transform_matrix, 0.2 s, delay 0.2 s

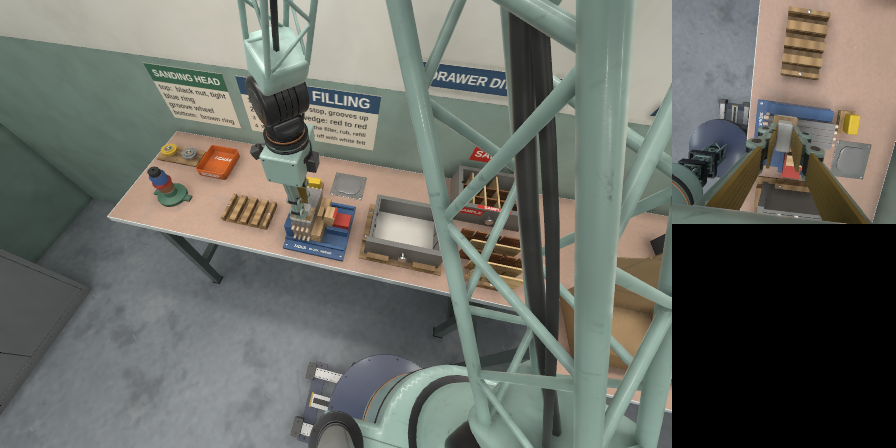R 458 424 134, 0 -1 -100, 100 0 0, 24. Camera 47 226 761, 51 12 -85, 23 -97 0
matrix: 0.004 1.000 0.005 0.458 1.000 -0.004 -0.011 0.424 -0.011 0.005 -1.000 0.134; gripper: 0.024

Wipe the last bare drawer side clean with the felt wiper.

matrix: 0.007 1.000 0.014 0.541 1.000 -0.006 -0.014 0.422 -0.014 0.014 -1.000 0.130; gripper: 0.012
